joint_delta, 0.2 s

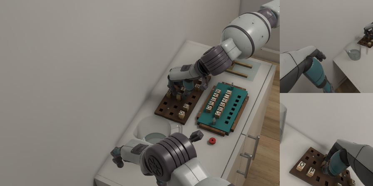R joints 125 23 -90 107 48 -78 77, 760 115 54, 7 2 -100, 98 21 8, 6, tips 21 39 153, 24 75 155, 9 55 93. L joints 90 109 -30 115 101 -71 16, 537 570 308, 0 1 -100, -100 0 0, 119, tips 22 14 152, 30 -130 154, 6 -130 154. Torso joints 278. Camera 138 923 1242, 48 -45 -75, -76 -64 -9

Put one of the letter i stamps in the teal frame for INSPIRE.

R518503508508521490498494t501508497i501492497m500499496 L501501498501500501500500 T501
